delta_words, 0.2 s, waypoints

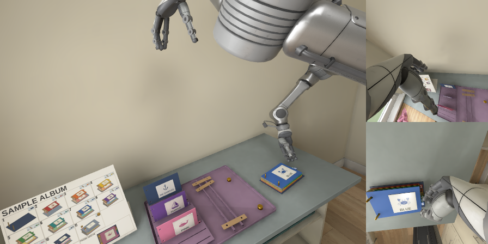R 445 614 773, -6 48 -88, 25 86 45, 25, tips 15 30 134, 25 71 135, 7 72 135, -11 72 131. L -12 -16 620, 0 100 0, 87 0 -49, 104, tips 9 10 133, 25 -112 135, 6 -113 135, -11 -113 131. Base. Camera 690, -7 38 92, 98 18 0

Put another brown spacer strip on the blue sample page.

R left 5 up 29 near 8 tipaway 2 ccw 1 tipleft 3 open 1t500500500i500500500m500500500 L right 0 tipaway 0 B500500500
